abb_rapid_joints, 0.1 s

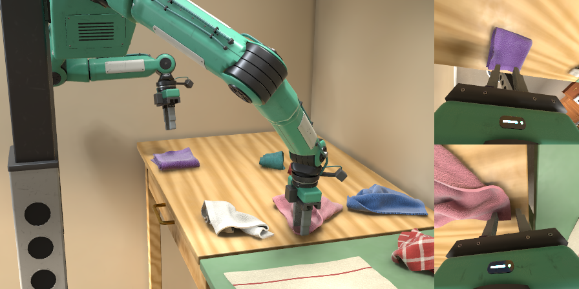R joints 55 43 -102 79 71 -49 45, 524 -295 162, -1 8 -100, 0 -100 -8, 40. L joints -25 30 10 115 50 -90 15, 320 370 263, 2 -31 -95, 18 -93 31, 29. Torso joints 885. Base. Camera -76 -1675 846, 25 92 -30, 96 -26 0
T_ROB_R: MoveAbsJ [55.1,43.0,-102.2,79.4,71.2,-48.6,44.6], vmax, fine, tool0;
T_ROB_R: g_MoveTo 40.0;
T_ROB_L: MoveAbsJ [-24.7,30.2,10.0,115.4,49.7,-89.5,15.3], vmax, fine, tool0;
T_ROB_L: g_MoveTo 28.8;
Set_torso [885.0];
Set_base [0.0,0.0,0.0];

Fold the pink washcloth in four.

T_ROB_R: MoveAbsJ [54.8,42.8,-102.2,78.9,71.2,-48.4,44.4], vmax, fine, tool0;
